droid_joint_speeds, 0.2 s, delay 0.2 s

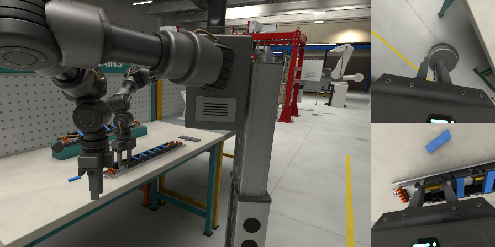R joints 82 21 -116 108 -64 -16 26, 426 -159 28, 0 0 -100, -51 -86 0, 43. L joints 102 46 -123 139 -67 -13 5, 352 300 146, 1 0 -100, 12 -99 0, 22. Torso joints 858. Base. Camera 96 847 476, 5 -97 -23, -100 -6 4

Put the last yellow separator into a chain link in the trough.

[0.06, 0.01, 0.02, 0.07, -0.04, 0.03, 0.06, 0.47, 0.00, 0.00, 0.00, 0.00, 0.00, 0.00, 0.00, 0.80, 0.000, 0.000, 0.000, 0.00]
